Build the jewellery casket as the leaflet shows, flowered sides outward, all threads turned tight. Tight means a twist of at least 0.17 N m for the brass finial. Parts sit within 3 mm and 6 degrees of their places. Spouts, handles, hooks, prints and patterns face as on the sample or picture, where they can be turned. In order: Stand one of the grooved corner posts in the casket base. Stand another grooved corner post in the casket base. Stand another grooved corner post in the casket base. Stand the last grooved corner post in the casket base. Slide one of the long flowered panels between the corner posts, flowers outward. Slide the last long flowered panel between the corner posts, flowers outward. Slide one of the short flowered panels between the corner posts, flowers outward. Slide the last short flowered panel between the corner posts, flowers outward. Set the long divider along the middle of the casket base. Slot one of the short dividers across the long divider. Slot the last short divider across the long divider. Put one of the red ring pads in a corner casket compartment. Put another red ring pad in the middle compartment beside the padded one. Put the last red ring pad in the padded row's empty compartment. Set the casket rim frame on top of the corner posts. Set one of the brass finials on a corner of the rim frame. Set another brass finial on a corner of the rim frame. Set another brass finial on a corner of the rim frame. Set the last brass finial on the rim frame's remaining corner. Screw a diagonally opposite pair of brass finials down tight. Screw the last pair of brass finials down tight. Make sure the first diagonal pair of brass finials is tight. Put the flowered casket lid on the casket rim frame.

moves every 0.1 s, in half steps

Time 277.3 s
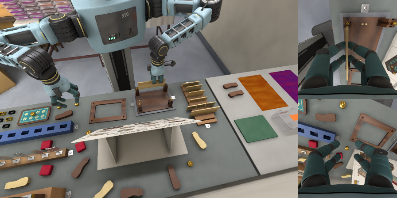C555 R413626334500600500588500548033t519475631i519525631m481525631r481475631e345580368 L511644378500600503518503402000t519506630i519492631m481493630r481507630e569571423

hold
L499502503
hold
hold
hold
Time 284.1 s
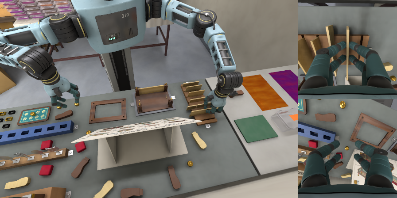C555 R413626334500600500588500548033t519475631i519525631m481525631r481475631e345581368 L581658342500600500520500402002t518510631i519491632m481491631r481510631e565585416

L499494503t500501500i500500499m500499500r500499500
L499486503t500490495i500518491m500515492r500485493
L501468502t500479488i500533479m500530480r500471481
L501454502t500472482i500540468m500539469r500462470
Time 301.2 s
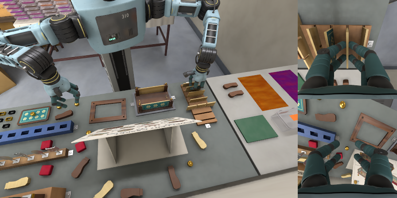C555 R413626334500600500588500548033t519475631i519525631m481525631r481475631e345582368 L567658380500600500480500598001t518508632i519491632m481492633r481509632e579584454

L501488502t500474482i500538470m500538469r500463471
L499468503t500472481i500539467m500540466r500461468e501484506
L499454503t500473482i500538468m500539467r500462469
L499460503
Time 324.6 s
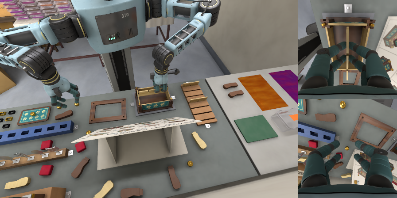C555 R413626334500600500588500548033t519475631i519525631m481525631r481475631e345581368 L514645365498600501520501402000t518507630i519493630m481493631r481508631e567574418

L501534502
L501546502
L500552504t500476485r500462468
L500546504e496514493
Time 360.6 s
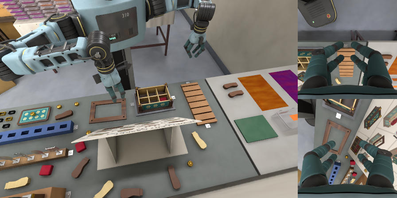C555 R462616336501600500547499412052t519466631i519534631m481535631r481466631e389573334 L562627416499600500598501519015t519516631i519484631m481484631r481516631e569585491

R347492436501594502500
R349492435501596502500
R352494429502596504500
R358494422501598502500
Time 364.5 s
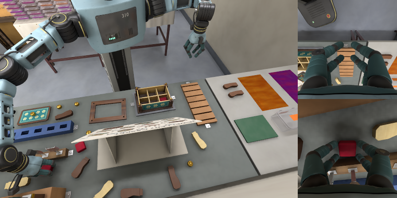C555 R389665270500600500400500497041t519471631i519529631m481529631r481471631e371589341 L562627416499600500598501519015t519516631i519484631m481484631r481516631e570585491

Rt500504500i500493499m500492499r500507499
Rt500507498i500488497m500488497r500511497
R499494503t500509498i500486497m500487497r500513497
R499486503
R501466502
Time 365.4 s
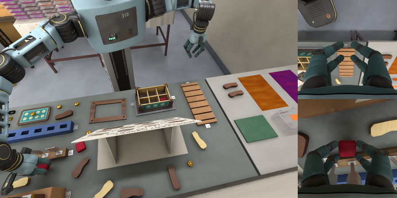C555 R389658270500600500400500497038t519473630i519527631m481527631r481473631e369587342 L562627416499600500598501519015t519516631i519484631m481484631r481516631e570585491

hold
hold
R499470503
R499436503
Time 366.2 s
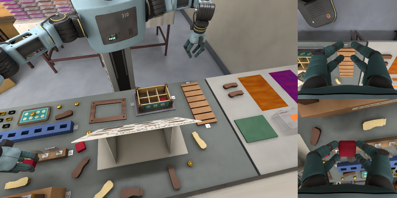C555 R389634270501600500400501495038t519473630i519527631m481527631r481473631e367582344 L562627416499600500598501519015t519516631i519484631m481484631r481516631e570585491

R526354538501474502500e488460513
R540370562501456502500
R562408592501434502500
R577448613503418501500
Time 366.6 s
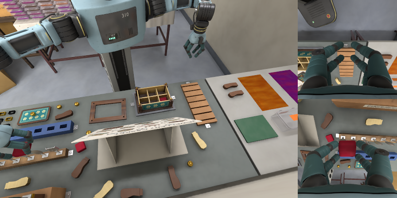C555 R397614281500600499405499468038t519473630i519527631m481527631r481473631e363576347 L562627416499600500598501519015t519516631i519484631m481484631r481516631e570585491

R588478626503406501500
R593496632503402501500
R595506631503400501500
R597510630504400498500
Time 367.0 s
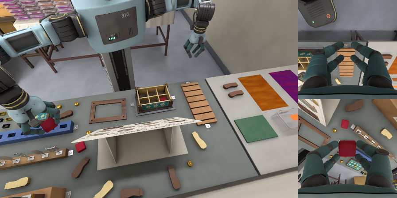C555 R413613303499600498438498422038t519473630i519527631m481527631r481473631e357577352 L562627416499600500598501519015t519516631i519484631m481484631r481516631e570585491

R601512626504400498500
R606512621504400500500
R612514611504400500500e538488465
R617514604504400500500
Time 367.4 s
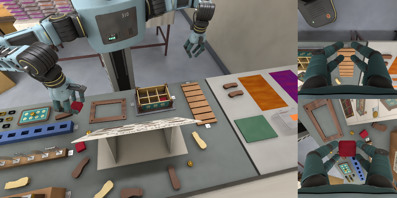C555 R431615322499600499491499400038t519473630i519527631m481527631r481473631e360577349 L562627416499600500598501519015t519516631i519484631m481484631r481516631e570585491

R623514597504400498500
R626514591504400498500
R632514584504400498500
R637514577504400498500e631486441
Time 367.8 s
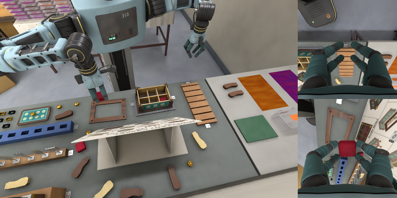C555 R452617337499600499548500412038t519473630i519527631m481527631r481473631e375574339 L562627416499600500598501519015t519516631i519484631m481484631r481516631e570585491

R643514571504400498500e645486449
R647516565504400498500
R651518560504400498500
R651520556503400496500
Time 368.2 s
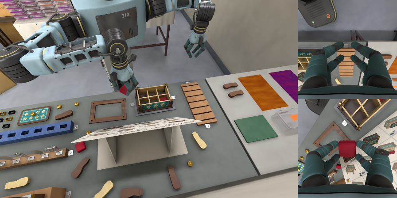C555 R477620347498600500588502453038t519473630i519527631m481527631r481473631e400573332 L562627416499600500598501519015t519516631i519484631m481484631r481516631e570585491

R650524554501402497500
R648532553501404497500e651514520
R632552548501414497500e631520528
R607576538501430497500e605532530
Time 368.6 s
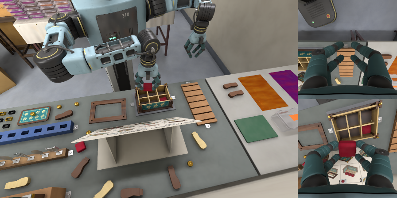C555 R502626355498600500600502505038t519473630i519527631m481527631r481473631e426575334 L563627416499600500598501519015t519516631i519484631m481484631r481516631e570585491

R566600525500456496500e564548519
R531610513500478496500e532548511
R507598505e509548504
R499578503e504536503 Le501502497
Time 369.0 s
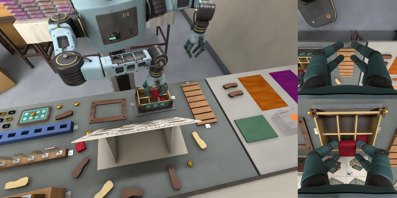C555 R508643357499600500598501519038t519473630i519527631m481527631r481473631e435582337 L562627416499600500598501519015t519516631i519484631m481484631r481516631e570585491

R497546504
hold
hold
hold
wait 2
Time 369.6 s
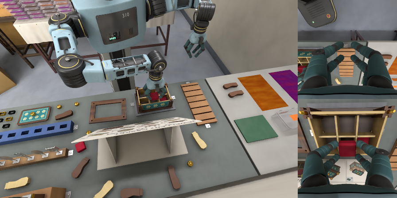C555 R508647357500600500598500519038t519473630i519527631m481527631r481473631e435585337 L562627416499600500598501519015t519516631i519484631m481484631r481516631e570585491

hold
R496500500
hold
hold
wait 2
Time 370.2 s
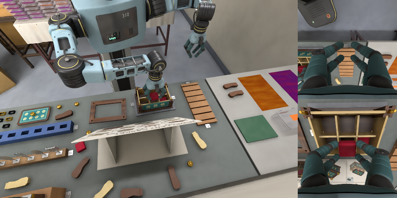C555 R508648357500600500598500519038t519473630i519527631m481527631r481473631e434585337 L562627416499600500598501519015t519516631i519484631m481484631r481516631e570585491

R497508499
R499518498
R499524498
R498522501
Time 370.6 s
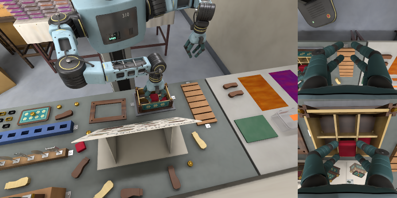C555 R508650357500600500598500519038t519473630i519527631m481527631r481473631e434586337 L562627416499600500598501519015t519516631i519484631m481484631r481516631e570585491

R496514502
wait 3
Rt500506499i500491498m500491498r500509498
Rt500502500i500497500m500497500r500503500
Rt500499500i500501500m500501500r500499500
Rt500497500i500503500m500503500r500497500
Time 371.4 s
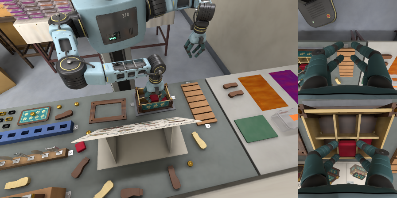C555 R508652357500600500598500519040t519472631i519528631m481528631r481472631e434587337 L562627416499600500598501519015t519516631i519484631m481484631r481516631e570585491

Rt500496500i500503500m500503500r500496500
hold
Ri500502500m500502500
Ri500502500m500502500
hold
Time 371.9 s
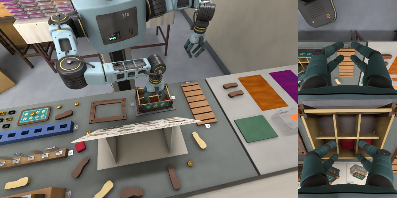C555 R508652357500600500598500519047t519468631i519532631m481532631r481468631e434587337 L562627416499600500598501519015t519516631i519484631m481484631r481516631e570585491

hold
R498496501
R498478501
R498458501
R496446502
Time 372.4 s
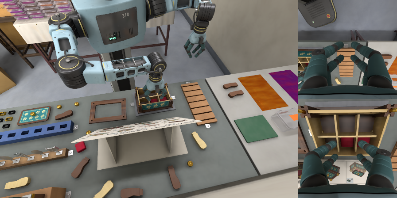C555 R508648357500600500598500519047t519468631i519532631m481532631r481468631e434586337 L562627416499600500598501519015t519516631i519484631m481484631r481516631e570585491

R496448502
R498462501
hold
hold
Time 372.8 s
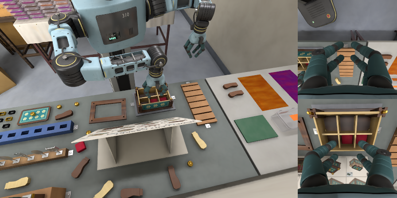C555 R508642357500600500598500519048t519468631i519532631m481532631r481468631e434583337 L562627416499600500598501519015t519516631i519484631m481484631r481516631e570585491

hold
R496500500
hold
R496484500t500499500i500501500m500501500r500499500
R493458499499502498500
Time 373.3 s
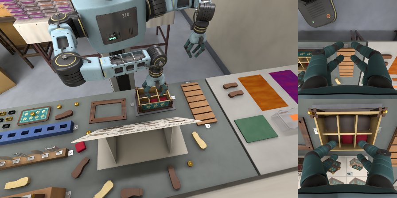C555 R508641357500600500598500519048t519468631i519532631m481532631r481468631e434583337 L562627416499600500598501519015t519516631i519484631m481484631r481516631e570585491

R474436493500514500500
R442426482500534500500e446460482
R405434472501556502500
R377448461501574502500
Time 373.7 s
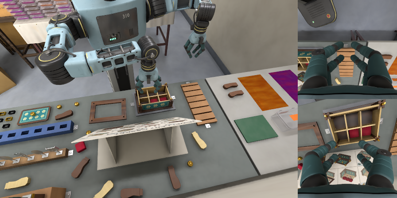C555 R498629354500600500600500498049t519467631i519533631m481533631r481468631e426577334 L563627416499600500598501519015t519516631i519484631m481484631r481516631e570586491

R359460457504586503500
R351468454504590504500
R350470455503592505500
R350470455504592507500e352488518
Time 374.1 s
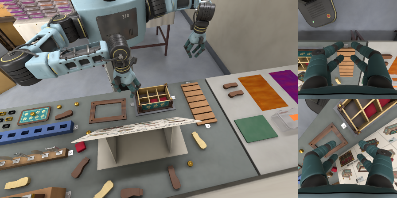C555 R473623346500600502585501448049t519467631i519533631m481533631r481467631e401576331 L562627416499600500598501519015t519516631i519484631m481484631r481516631e570586491

R350470452502592508500
R350470452502594508500
R353472449502596508500
R355470443502600508500
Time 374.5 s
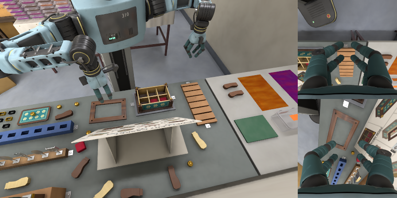C555 R448618337498600504545504411049t519467631i519533631m481533631r481467631e377575338 L562627416499600500598501519015t519516631i519484631m481484631r481516631e570585491

R361468433502604508500
R367468422501610511500
R380470408499616512500
R395472394498624514500
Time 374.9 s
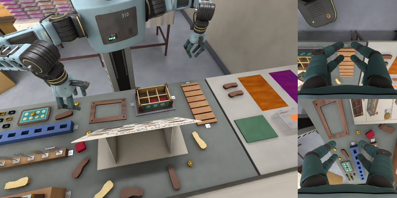C555 R427613323497600507481506402049t519467631i519533631m481533631r481467631e361576348 L562627416499600500598501519015t519516631i519484631m481484631r481516631e570585491

R416490383498624514500
R441516378497618513500e519498484
R462558394496598511500e523504479
R478600426496568509500e515514486
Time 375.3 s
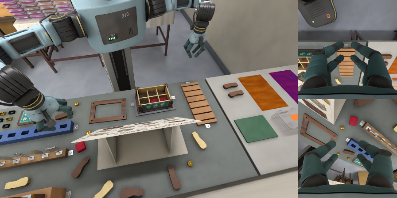C555 R417617304495599510425503434049t519467631i519533631m481533631r481467631e362576347 L562627415499600500598501519015t519516631i519484631m481484631r481516631e570585491

R490634458496538506500e509524491
R495650478497520504500e506526495
R496652488496510502500
R497646495
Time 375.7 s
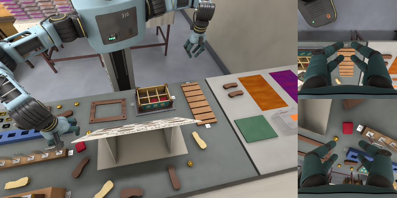C555 R416642299494599510417500444049t519467631i519533631m481533631r481467631e364581346 L562627416499600500598501519015t519516631i519484631m481484631r481516631e570585491

R499626498497502499500
R498600501
R498566501
R499536503
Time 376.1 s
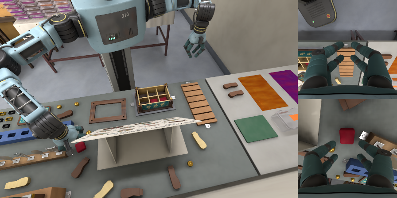C555 R416658299494599510417500444049t519467631i519533631m481533631r481467631e365585345 L562627415499600500598501519015t519516631i519484631m481484631r481516631e570585491

hold
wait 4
R501498502
hold
hold
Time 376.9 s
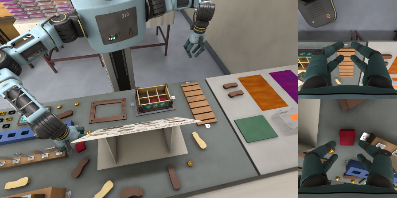C555 R417659299494599509417500444049t519467631i519533631m481533631r481467631e365585345 L562627416499600500598501519015t519516631i519484631m481484631r481516631e570585491

R501510502500504500500
R502520504500506500500
R500528504
R499526503t500505500i500495500m500495500r500505500
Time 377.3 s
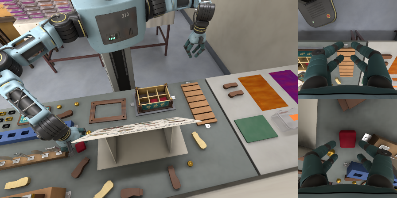C555 R417662299494599509416500447049t519467631i519533631m481533631r481468631e366586344 L562627416499600500598501519015t519516631i519484631m481484631r481516631e570585491

R499518503
R501510502i500495500m500495500r500505500
Rt500504500i500495500m500495500r500505500
Rt500502500i500496499m500496499
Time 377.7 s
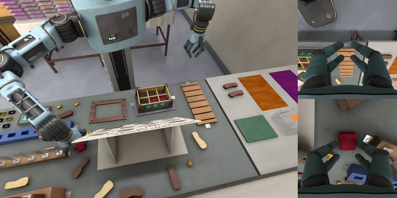C555 R417664299494599509415500447038t519473631i519527631m481527631r481473631e366587344 L562627416499600500598501519015t519516631i519484631m481484631r481516631e570585491

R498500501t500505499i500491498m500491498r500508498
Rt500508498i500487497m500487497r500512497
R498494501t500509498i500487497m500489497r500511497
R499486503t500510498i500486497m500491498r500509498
